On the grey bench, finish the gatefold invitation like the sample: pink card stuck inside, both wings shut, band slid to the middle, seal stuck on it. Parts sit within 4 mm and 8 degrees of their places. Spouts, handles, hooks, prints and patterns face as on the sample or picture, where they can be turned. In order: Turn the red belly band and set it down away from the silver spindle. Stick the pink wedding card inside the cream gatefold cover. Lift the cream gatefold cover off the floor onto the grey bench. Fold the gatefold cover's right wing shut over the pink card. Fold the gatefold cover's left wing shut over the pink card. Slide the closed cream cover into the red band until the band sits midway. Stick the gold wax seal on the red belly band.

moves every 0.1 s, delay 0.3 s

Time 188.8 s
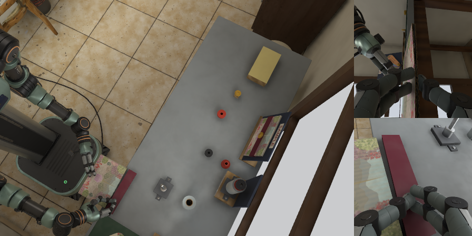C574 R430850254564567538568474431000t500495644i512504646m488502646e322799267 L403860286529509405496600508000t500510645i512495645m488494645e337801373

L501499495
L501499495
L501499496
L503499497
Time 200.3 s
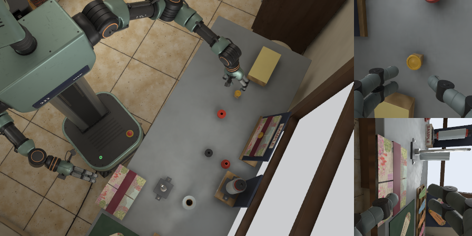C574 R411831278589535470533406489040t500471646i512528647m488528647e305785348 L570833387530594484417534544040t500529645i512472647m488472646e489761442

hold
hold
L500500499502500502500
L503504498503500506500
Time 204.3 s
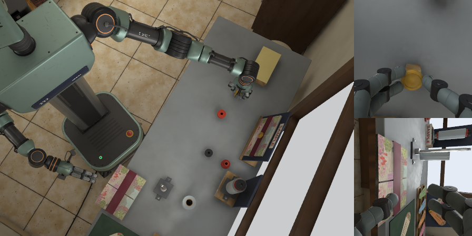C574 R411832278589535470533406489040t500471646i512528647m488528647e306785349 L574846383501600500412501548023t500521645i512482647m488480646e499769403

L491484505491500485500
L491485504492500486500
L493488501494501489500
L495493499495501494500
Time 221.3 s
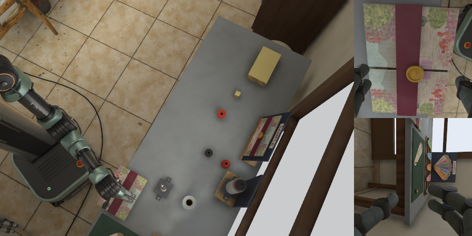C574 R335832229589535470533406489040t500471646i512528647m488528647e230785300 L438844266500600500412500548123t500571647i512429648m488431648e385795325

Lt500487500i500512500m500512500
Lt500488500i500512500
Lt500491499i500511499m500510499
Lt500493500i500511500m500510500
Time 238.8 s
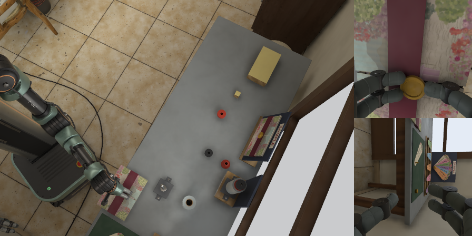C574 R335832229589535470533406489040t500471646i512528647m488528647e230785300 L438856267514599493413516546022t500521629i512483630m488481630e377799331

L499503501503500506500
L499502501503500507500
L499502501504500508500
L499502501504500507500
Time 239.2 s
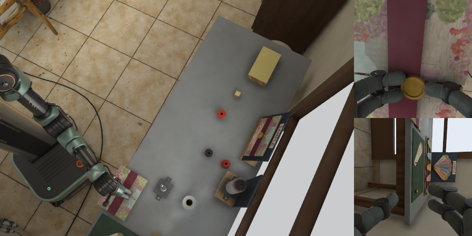C574 R335831229589535470533406489040t500471646i512528647m488528647e230785300 L438856267509600496412510546023t500522629i512483630m488481630e380797329

L499502501504500507500
L500502501503500507500
L500502501503500507500
L499502501503500506500
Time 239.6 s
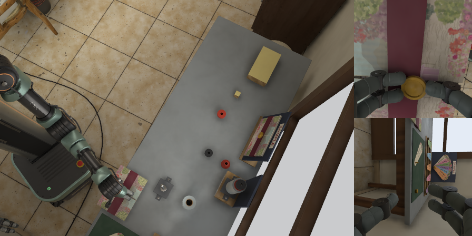C574 R335832229589535470533406489040t500471646i512528647m488528647e230785300 L438856267500600501411499546023t500522630i512484629m488481629e385795325

L499502501503500505500
hold
hold
L499501501
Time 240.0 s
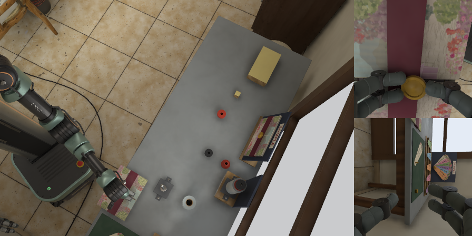C574 R335831229589535470533406489040t500471646i512528647m488528647e230785300 L438855267491599505412490546023t500522630i512484630m488481629e389792322

L499499501
L499497501
L499495501500500501500
L499493501
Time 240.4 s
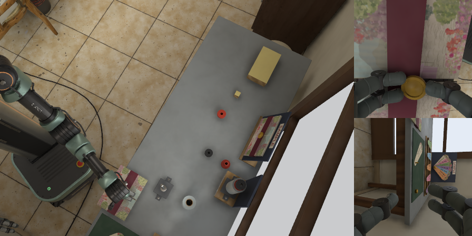C574 R335832229589535470533406489040t500471646i512528647m488528647e230785300 L438855267489599506412487546023t500522630i512484630m488481630e390791321

L500493501
Lt500490496i500510495
Lt500494498i500505497m500512493
Lt500495499i500501501m500509496
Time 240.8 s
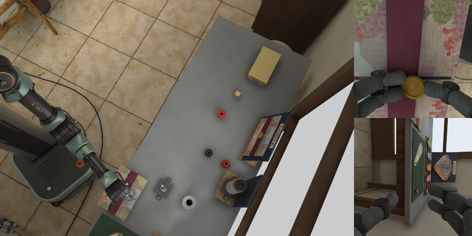C574 R335832229589535470533406489040t500471646i512528647m488528647e230785300 L438854267488599506412486546021t500520628i512484630m488481631e391791321

L499499500t500497500i500502501m500503501
Lt500502504i500499504m500498505
Lt500499504i500501504m500501504
Lt500497503i500502503m500502503
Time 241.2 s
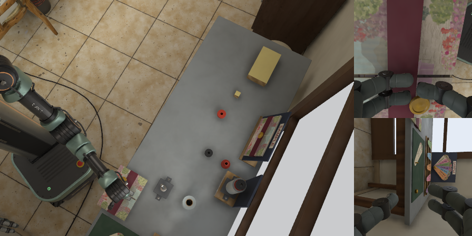C574 R335832229589535470533406489040t500471646i512528647m488528647e230785300 L438853267488599507412486546004t500513626i512492627m488491626e391791321

Lt500495501i500504501m500504501
L500497501t500509500i500489500m500490500
L500494501t500519500i500483499m500483499
L500493503500500499500t500519501i500482499m500482499
L500493505499500498500i500486500m500487500
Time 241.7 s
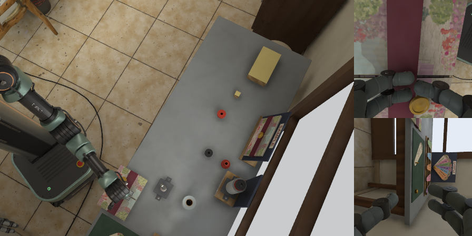C574 R335832229589535470533406489040t500471646i512528647m488528647e230785300 L438853267488599507412486546000t500509630i512494631m488493631e391791321

L500494508499500498500
L500496509498500497500
L501497510498500497500
L501497510499500497500t500500499
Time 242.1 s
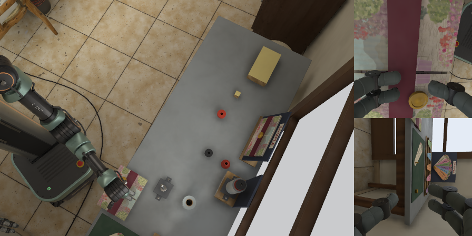C574 R335832229589535470533406489040t500471646i512528647m488528647e230785300 L438851268489599506412488546036t500528630i512476630m488475630e390792323

L501498510499500497500
L501498509498500497500
L501497509498500497500
L501497510498500497500
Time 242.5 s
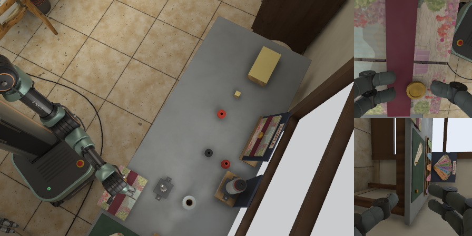C574 R335831229589535470533406489040t500471646i512528647m488528647e230785300 L439849272494600504412493546041t500530630i512472631m488472631e388794328

L500498509
L500498507499500498500
L501498504
hold
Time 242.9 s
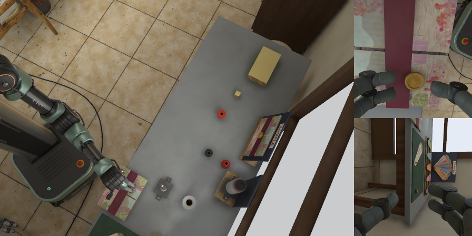C574 R335832229589535470533406489040t500471646i512528647m488528647e230785300 L440849276498600501411498546041t500530629i512472631m488472631e387796333

hold
hold
L499503501499500499500
L498506501499500498500
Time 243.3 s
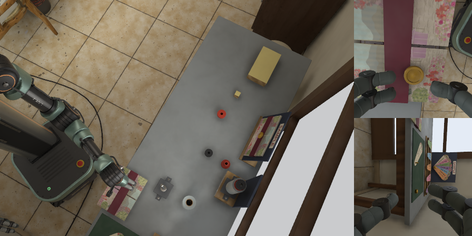C574 R335832229589535470533406489040t500471646i512528647m488528647e230785300 L440848278500600500411500546041t500530629i512472631m488472631e386797336

L498509502499501497500
L498510502498501496500
L498510502498500496500
L499508502
L499506501499500499500
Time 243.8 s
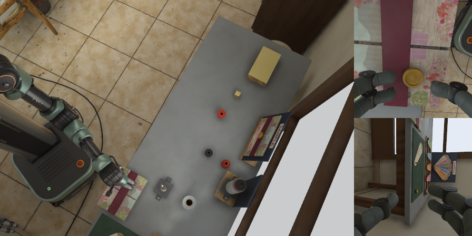C574 R335832229589535470533406489040t500471646i512528647m488528647e230785300 L440851278502600499412503547041t500530629i512472631m488472631e385798337

L499505501
L499503501
L500502501
hold
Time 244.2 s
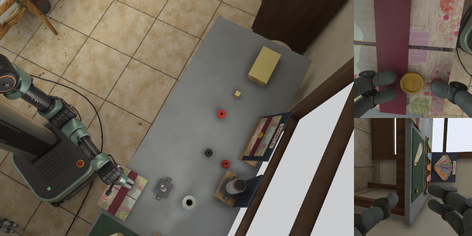C574 R335832229589535470533406489040t500471646i512528647m488528647e230785300 L440855278506600497412507547041t500530629i512472631m488472631e382799339

hold
hold
Lt500494500i500505500m500505500
hold
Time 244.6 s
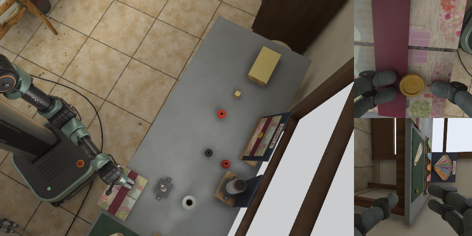C574 R335832229589535470533406489040t500471646i512528647m488528647e230785300 L440856278506600496412507547041t500530629i512472630m488472630e382799339

Li500505500
Lt500498500i500505500m500505500
Lt500498500i500505500
Lt500498500i500504501m500504501
Lt500497500i500504501m500504501
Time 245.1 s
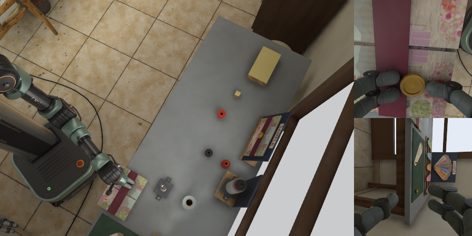C574 R335832229589535470533406489040t500471646i512528647m488528647e230785300 L440856278506600496412507547031t500524630i512477630m488477630e382799339

Lt500501500i500500501m500504501
Li500499500m500505500
L499501500t500499499i500501500m500500499
Lt500496498i500503499m500500499
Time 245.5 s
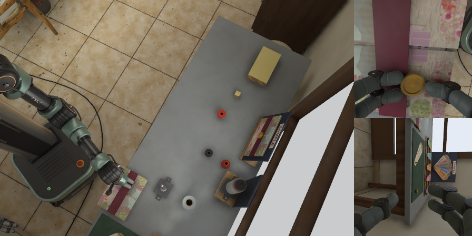C574 R335832229589535470533406489040t500471646i512528647m488528647e230785300 L440856278506600496412507547024t500522630i512481631m488481630e382799339

Lm500499500
Lt500496499m500502500
L499500501
hold
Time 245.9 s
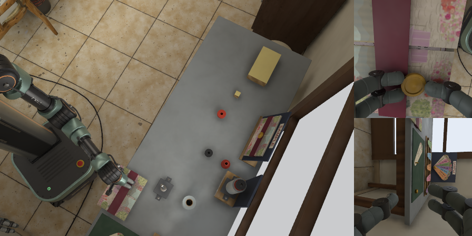C574 R335832229589535470533406489040t500471646i512528647m488528647e230785300 L440856278506600496412507547023t500522629i512482630m488482630e382799339

Li500503500
hold
hold
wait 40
L500498501
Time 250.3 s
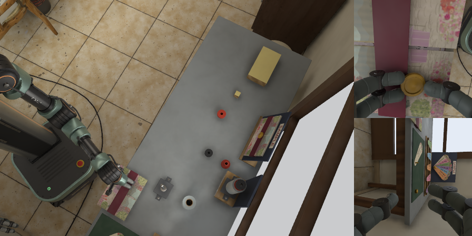C574 R335832229589535470533406489040t500471646i512528647m488528647e230785300 L440856278506600496412507547023t500522629i512482630m488482630e382799339

L500495501
L500493500
L499493500
L499495500
hold
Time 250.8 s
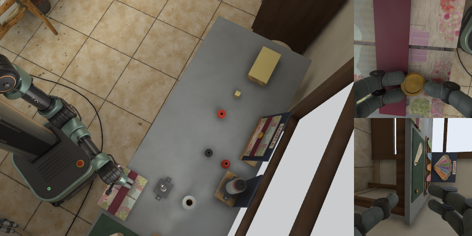C574 R335832229589535470533406489040t500471646i512528647m488528647e230785300 L440855279506600497412507547023t500522630i512482631m488482630e382799339

hold
L500498499
L500497496501500502500
L500498490502500503500
L500499486502500504500
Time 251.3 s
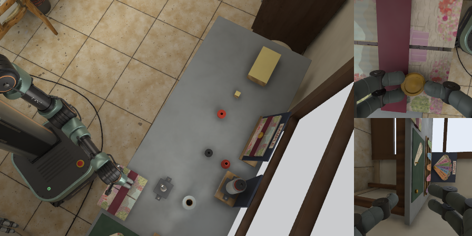C574 R335832229589535470533406489040t500471646i512528647m488528647e230785300 L440854278506600497412507547023t500522630i512482631m488482630e382799339

L501499484503500505500
L501500484503500506500
L501500484503500506500
L500500485502500505500
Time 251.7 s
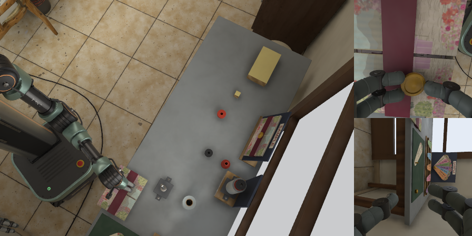C574 R335832229589535470533406489040t500471646i512528647m488528647e230785300 L440853274502600499412502547023t500522630i512482631m488482630e385797333

L500499488502500503500
L500499491501500502500t500497499i500503498m500502499
hold
L500499499500500501500
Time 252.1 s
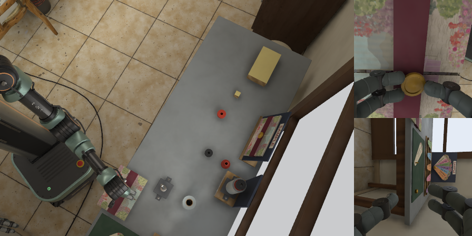C574 R335832229589535470533406489040t500471646i512528647m488528647e230785300 L440854267493600504412492547023t500522630i512482631m488482630e390792323

hold
L500499501
hold
L499499501
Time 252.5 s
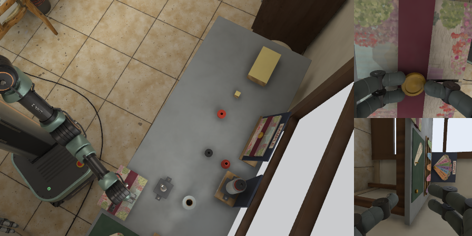C574 R335832229589535470533406489040t500471646i512528647m488528647e230785300 L440854265491599505412490547022t500522630i512483630m488483630e391790320

L499500500
L499501501
L499502501
L499503501
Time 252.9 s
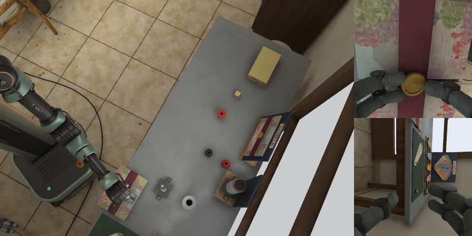C574 R335832229589535470533406489040t500471646i512528647m488528647e230785300 L440854265491599505412489547022t500522630i512483629m488483630e391790320

hold
hold
Lt500498499i500501500m500501500
Lt500499500
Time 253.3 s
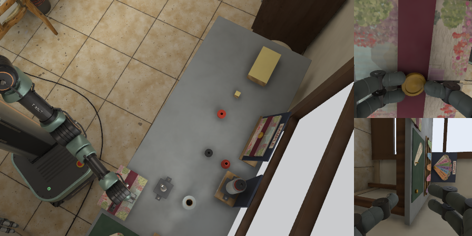C574 R335832229589535470533406489040t500471646i512528647m488528647e230785300 L440855265491599505412489547022t500522630i512483630m488483630e391790320

Lt500501500i500499500m500499500
Lt500502500i500498500m500498500
Lt500504500i500496500m500496500
Lt500505500i500495500m500495500
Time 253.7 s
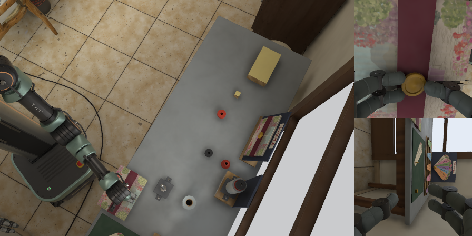C574 R335832229589535470533406489040t500471646i512528647m488528647e230785300 L440855265491599505412489547023t500522630i512483630m488483630e391790320

Li500494500m500494500
L500499500m500495500
Lt500500499i500497501
hold
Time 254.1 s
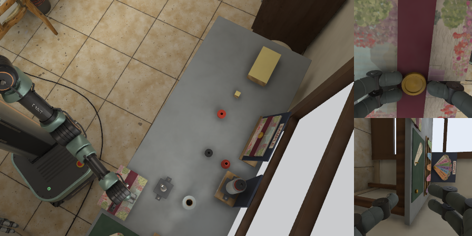C574 R335832229589535470533406489040t500471646i512528647m488528647e230785300 L440855265491599505412489547031t500527630i512478630m488479630e391790320

Lt500499500
Li500499500
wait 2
L499498501500500499500
L499495501498500496500
L499491501497500494500
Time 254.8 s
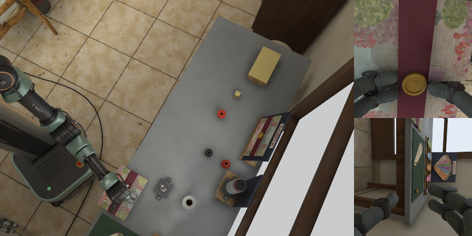C574 R335832229589535470533406489040t500471646i512528647m488528647e230785300 L440855265491599505412489547036t500527630i512474631m488474630e391790320

L499490501497500494500
L499491501497500495500
L499495501
hold
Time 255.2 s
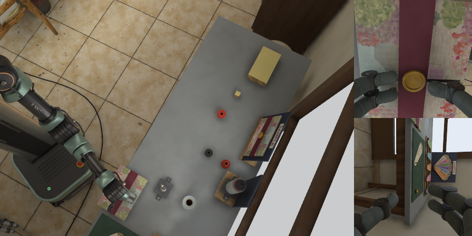C574 R335832229589535470533406489040t500471646i512528647m488528647e230785300 L440853265497600502412496547036t500527630i512474631m488474630e389792322

hold
L498496502t500504500i500496500m500496501
L495492503t500509504i500488508m500487509
L493491504500500499500t500513512i500484515m500483516
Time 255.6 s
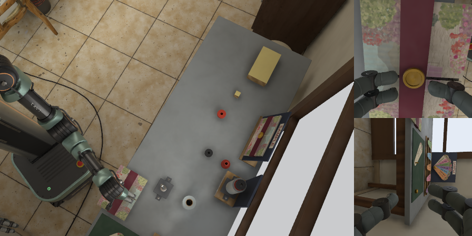C574 R335832229589535470533406489040t500471646i512528647m488528647e230785300 L440851265500600500412500547036t500527630i512474631m488474630e387794324

L492490505499500498500t500514514i500487513
L491494505498500496500
L491498504497500495500
L492500504497500495500
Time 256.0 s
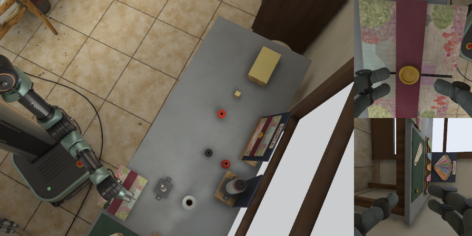C574 R335832229589535470533406489040t500471646i512528647m488528647e230785300 L438848266501600500412501547061t500538638i512460642m488459643e385795325

L492500505497501494500
L492500505497501494500
L492500504497500494500
L492500504497499494500
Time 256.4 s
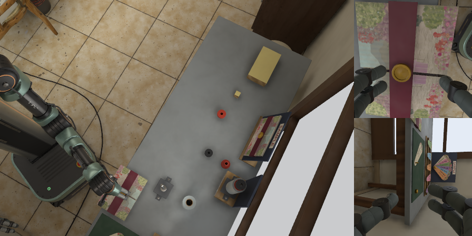C574 R335832229589535470533406489040t500471646i512528647m488528647e230785300 L435847267507600496412508547071t500545645i512456646m488457646e379798329

L492500504497500495500
L494500504498500496500
L495500503499500497500
hold
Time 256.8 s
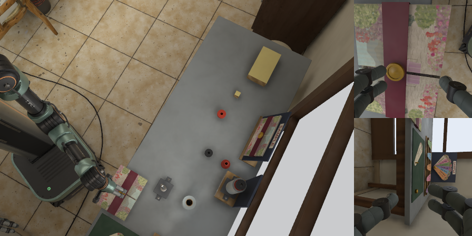C574 R335832229589535470533406489040t500471646i512528647m488528647e230785300 L432848269517598491413519546071t500545645i512456646m488457646e371800333

L499499501
hold
hold
L500504500
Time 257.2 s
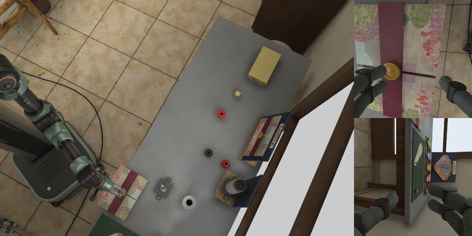C574 R335832229589535470533406489040t500471646i512528647m488528647e230785300 L430848270520597489414523546071t500545645i512456646m488457646e366801335

L500508500
L499510500
L499509501499500500500
L499507501
L500505501
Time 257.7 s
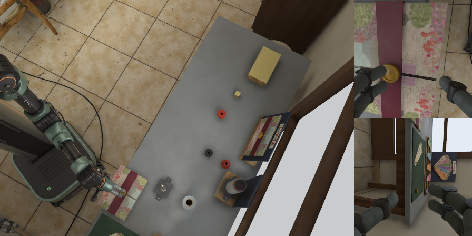C574 R335832229589535470533406489040t500471646i512528647m488528647e230785300 L430850270520597489414523546071t500545645i512456646m488457646e366801335

hold
L499503501
hold
hold
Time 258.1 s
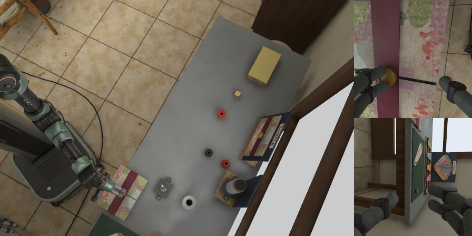C574 R335831229589535470533406489040t500471646i512528647m488528647e230785300 L430853270521597488414524546071t500545645i512456646m488457646e366801336

hold
L500503500501500501500t500497500i500502500m500502500
L501503500t500490499i500508499m500508499
L501502500t500481498i500515499m500514499
Lt500478496i500518498m500518498
Lt500485496i500515498m500514498
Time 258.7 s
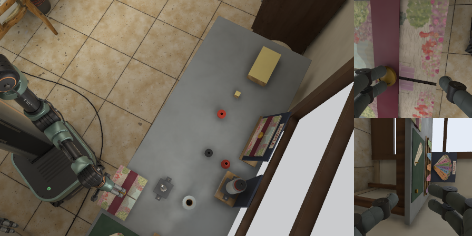C574 R335831229589535470533406489040t500471646i512528647m488528647e230785300 L430853270522597488415525546070t500544645i512456646m488457646e366801336

L498504502t500495497i500509498m500509498
Lt500502499i500504498m500504498
Lt500521501i500488499m500488499
Li500485499m500485499
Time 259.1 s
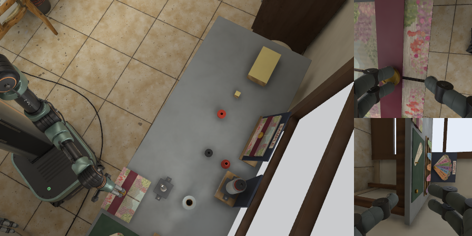C574 R335832229589535470533406489040t500471646i512528647m488528647e230785300 L431852269522597488415525546036t500522641i512469644m488469644e366801335

Li500484499m500484499
L500501501i500489499m500489499
L500497500m500493500
L501493500i500501501m500501501
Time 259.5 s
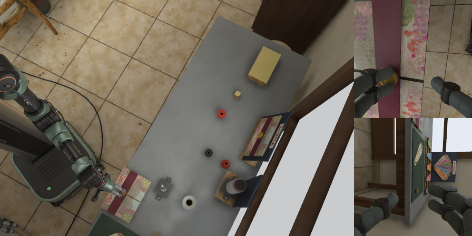C574 R335832229589535470533406489040t500471646i512528647m488528647e230785300 L431853270521597489415524546056t500537642i512463642m488463642e366801336

L503486499501500503500i500505501m500505501
L507481497503500506500
L515480492505500509500i500504500
L523482488506500512500m500502500
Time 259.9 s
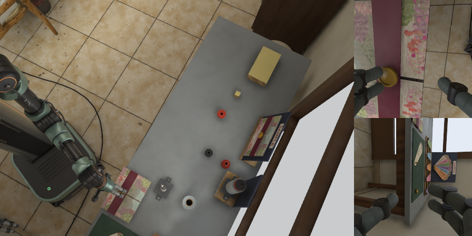C574 R335832229589535470533406489040t500471646i512528647m488528647e230785300 L431852269521597489414523546072t500542641i512453642m488453642e367801335

L529486485507500512500
L531491484506500511500
L525494487504500509500
L517496492503500506500
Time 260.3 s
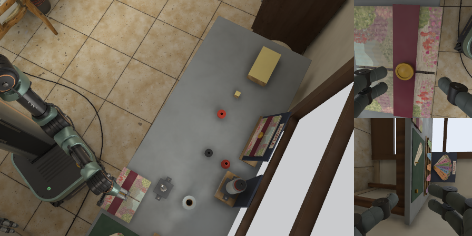C574 R335831229589535470533406489040t500471646i512528647m488528647e230785300 L437845266508600496412509547067t500542641i512459642m488458643e380797328

L508498496
hold
hold
hold
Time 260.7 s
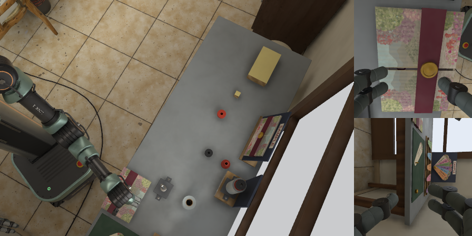C574 R335832229589535470533406489040t500471646i512528647m488528647e230785300 L448842260494600503412493547066t500542641i512459642m488459643e396786316

hold
Lt500505502i500495502m500496502
Lt500516505i500489504m500488504
Lt500524505i500479505m500479505
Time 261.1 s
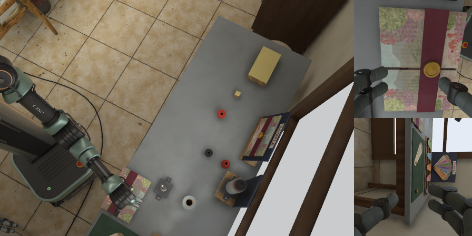C574 R335831229589535470533406489040t500471646i512528647m488528647e230785301 L448842260494600503412493547066t500542641i512459642m488459643e397785315

Lt500524502i500473502m500473502
hold
Lt500507499i500489499m500490499
Lt500505499
